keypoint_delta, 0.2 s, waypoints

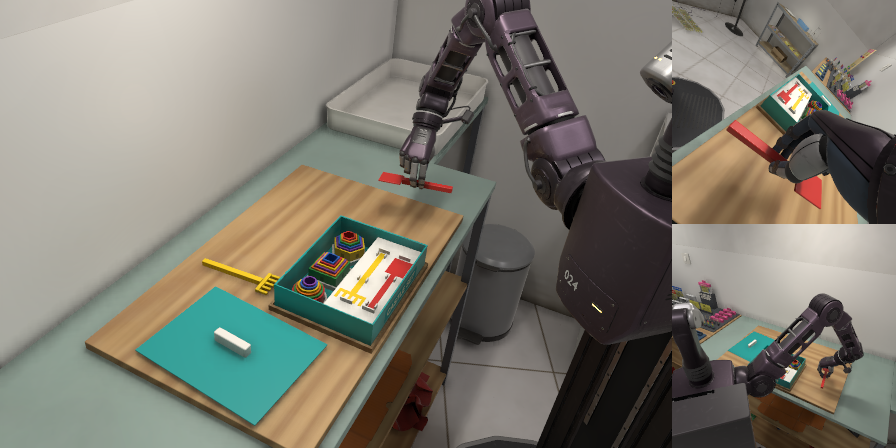R 211 647 1075, 1 100 0, -39 0 -92, 7, tips 13 26 105, 20 46 105, 6 47 105, -8 34 48, -18 34 43. Base. Camera 773, 3 58 81, 100 -5 0

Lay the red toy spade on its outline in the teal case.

R501501502498499493503499506t501515495i498493497m499494497r500500499l500500500 B507510506
